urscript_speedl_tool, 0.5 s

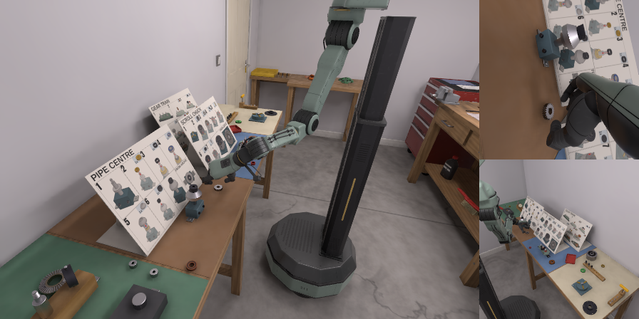R -73 621 895, -17 85 50, -96 -3 -28, 31, tips 21 21 130, 21 91 132, 7 53 90, -13 48 80. Base. Camera 654, 2 49 87, 100 -3 0

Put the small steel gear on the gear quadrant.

speedl(in_tool([0.026, -0.003, 0.037, -0.01, 0.01, 0.01]), a=5)
rq_move(187)
set_thumb([0.000, 0.000, 0.000])
set_index([0.000, 0.000, 0.000])
set_middle([0.000, 0.000, 0.000])
set_ring([0.000, 0.000, 0.000])
set_base([0.000, 0.000, 0.000])
